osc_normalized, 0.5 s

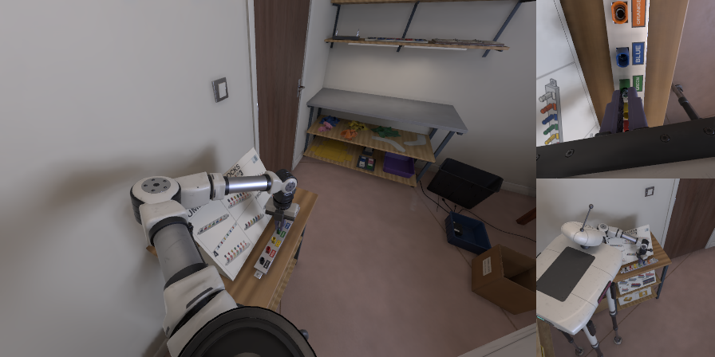R 640 -168 54, -12 8 -99, -54 -84 0, 8. Base. Camera 251 -21 681, 72 -19 -66, -25 -97 0

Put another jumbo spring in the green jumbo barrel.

[0.001, 0.005, -0.007, 0.000, 0.000, 0.000, 0.65, 0.000, 0.000, 0.000]
